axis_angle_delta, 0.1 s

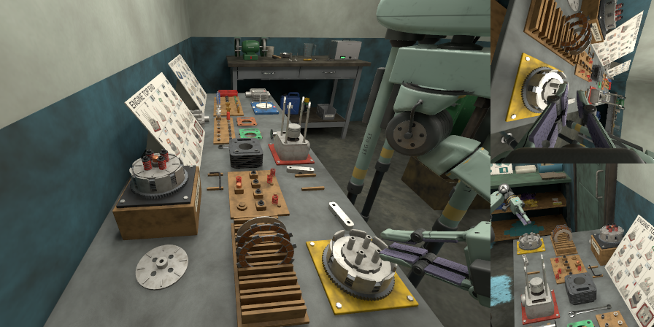R 562 90 142, -11 -84 -53, -16 -51 85, 15. Base. Camera 903 116 431, -58 -64 -51, -75 67 1

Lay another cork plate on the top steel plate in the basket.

position: 1.9 -3.5 1.2; rotation: 0.89 -0.32 -0.34 16.3
base: 0.0 0.0 0.0
